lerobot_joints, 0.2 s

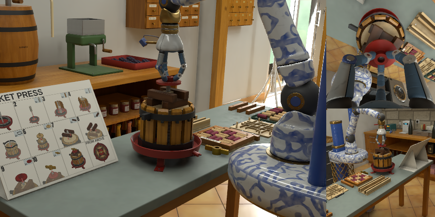R joints -5 19 -5 89 0 73 93, 520 -2 292, -1 -3 -100, -6 -100 3, 25, tips 0 -20 145, 18 11 146, -17 11 145. Torso joints 519. Base. Camera -353 1210 572, 57 -78 -25, -80 -60 4
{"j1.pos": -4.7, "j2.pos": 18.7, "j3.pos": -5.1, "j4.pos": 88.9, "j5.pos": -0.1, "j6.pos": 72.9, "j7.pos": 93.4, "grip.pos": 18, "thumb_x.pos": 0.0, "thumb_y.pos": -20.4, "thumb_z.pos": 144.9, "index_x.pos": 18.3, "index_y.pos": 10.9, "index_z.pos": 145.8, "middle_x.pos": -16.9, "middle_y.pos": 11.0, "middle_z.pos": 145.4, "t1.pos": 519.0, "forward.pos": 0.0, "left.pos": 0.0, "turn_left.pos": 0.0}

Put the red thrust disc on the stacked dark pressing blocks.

{"j1.pos": -4.7, "j2.pos": 19.1, "j3.pos": -5.1, "j4.pos": 91.4, "j5.pos": 0.0, "j6.pos": 70.0, "j7.pos": 93.4, "grip.pos": 7, "thumb_x.pos": 1.0, "thumb_y.pos": 7.5, "thumb_z.pos": 128.9, "index_x.pos": -18.9, "index_y.pos": -10.1, "index_z.pos": 114.8, "middle_x.pos": 20.8, "middle_y.pos": -6.6, "middle_z.pos": 115.4, "t1.pos": 519.1, "forward.pos": -0.1, "left.pos": 0.1, "turn_left.pos": 0.0}
